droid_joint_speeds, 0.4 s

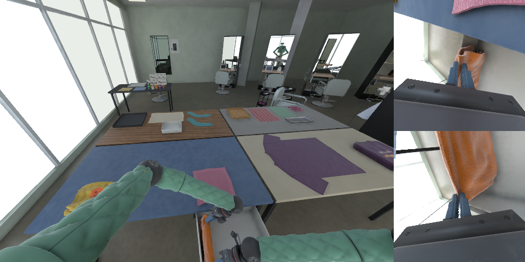R joints 24 61 -89 123 49 -23 61, 311 -126 809, 0 71 -70, 0 -70 -71, 6. L joints 65 -6 -122 82 74 -104 100, 503 -126 809, 0 71 -71, 0 -71 -71, 8. Torso joints 916. Base. Head -7 33. Camera 151 -18 1695, 83 -10 -55, -12 -99 0

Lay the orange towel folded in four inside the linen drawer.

[0.04, 0.01, -0.07, -0.09, 0.11, 0.09, -0.13, 0.94, -0.04, -0.07, -0.04, -0.13, 0.00, 0.04, -0.04, 0.95, -0.002, 0.000, 0.000, 0.000, 0.00, 0.00]
